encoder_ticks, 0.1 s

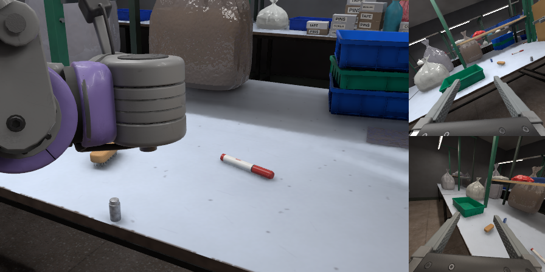R joints 84 17 147 93 97 88, 223 -491 270, 97 23 -10, 23 -97 1, 80. L joints 8 14 154 90 64 67, 395 24 218, 56 -83 -9, -81 -51 -29, 80. Torso joints 275. Camera -337 -491 389, 89 -29 -36, -31 -95 1
3001,2241,3723,3102,3153,3045,80,2138,2202,3803,3067,2772,2805,80,275

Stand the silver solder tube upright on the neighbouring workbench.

2986,2227,3704,3031,3125,3049,46,2138,2202,3803,3067,2772,2805,80,275
